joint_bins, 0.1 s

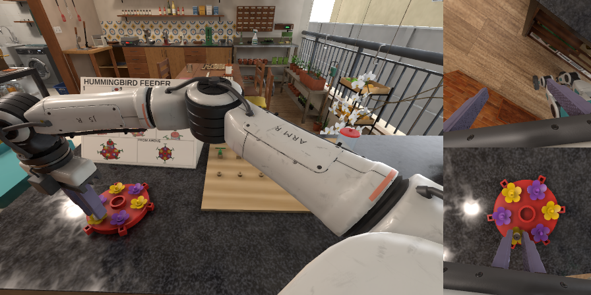R joints 98 2 -98 58 -84 90 -67, 557 -14 54, 6 -8 -99, -84 -55 0, 20. L joints 0 128 18 97 131 -100 17, 353 408 278, 0 0 -100, 0 -100 0, 128. Torso joints 369. Base. Head -40 34. Camera 138 -57 437, 63 -53 -56, -65 -76 0

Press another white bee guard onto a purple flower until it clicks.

130 132 129 133 129 130 128 39 128 128 128 128 128 128 128 255 128 128 128 128 128 128
